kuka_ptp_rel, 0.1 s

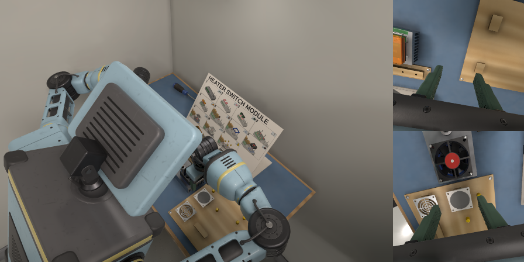R joints 126 20 -98 106 -82 83 -5, 437 -33 100, 1 0 -100, 100 0 1, 65. L joints 113 69 -78 114 93 -99 45, 445 354 127, 1 -1 -100, 2 100 -1, 55. Torso joints 416. Base. Camera 90 -377 973, 43 48 -76, 77 -64 4

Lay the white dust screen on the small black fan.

R: PTP_REL {A1 -1.20, A2 1.13, A3 -1.04, A4 1.02, A5 -1.71, A6 -1.03, A7 0.02}
L: PTP_REL {A1 0.00, A2 0.00, A3 0.00, A4 0.05, A5 0.00, A6 0.00, A7 0.05}
